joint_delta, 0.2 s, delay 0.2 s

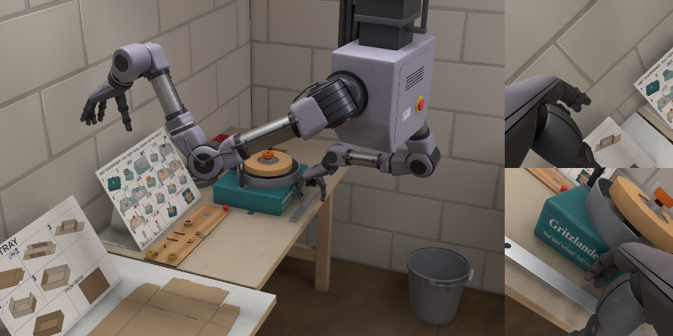R joints -18 11 103 17 -49 -10, 374 -309 37, 0 1 -100, 98 17 0, 71, tips 15 4 124, 24 90 125, 5 90 125, -11 40 66, -27 37 59. L joints 54 27 96 28 -112 3, 593 425 527, 0 0 -100, -100 0 0, 96, tips 15 12 123, 26 -105 124, 5 -106 125, -16 -106 122, -40 -102 103. Torso joints 663. Base. Camera -682 1638 1202, 51 -75 -43, -83 -56 -1

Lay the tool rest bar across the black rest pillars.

R510492453505534481499t500500500i500500500m500500500r500500500l500501499 B500500500
